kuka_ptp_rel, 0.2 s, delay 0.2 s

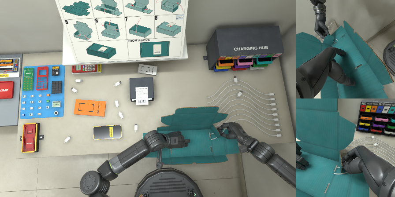R joints 74 71 -90 110 70 -26 59, 481 -232 864, 0 57 -82, 100 -2 -1, 0, tips 16 44 123, 24 54 125, 5 49 124, -10 42 60, -21 41 54. L joints 62 27 -68 95 82 -65 -33, 438 -9 836, 2 -2 -100, 1 100 -2, 96, tips 16 9 123, 24 -106 124, 6 -106 125, -10 -41 66, -22 -39 60. Torso joints 266. Base. Camera 421 124 1984, 22 -1 -98, -6 -100 0

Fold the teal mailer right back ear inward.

R: PTP_REL {A1 -3.62, A2 -1.97, A3 2.53, A4 1.95, A5 -12.22, A6 -0.45, A7 9.20}
R: GRIP(0.3)
R: SET_thumb({thumb_x 2.1, thumb_y 19.3, thumb_z -10.4})
R: SET_index({index_x -2.4, index_y -9.4, index_z -4.7})
R: SET_middle({middle_x -0.5, middle_y -9.1, middle_z -5.5})
R: SET_ring({ring_x -0.9, ring_y 0.5, ring_z -1.0})
R: SET_little({little_x -0.2, little_y -0.5, little_z -1.4})
L: GRIP(84.7)
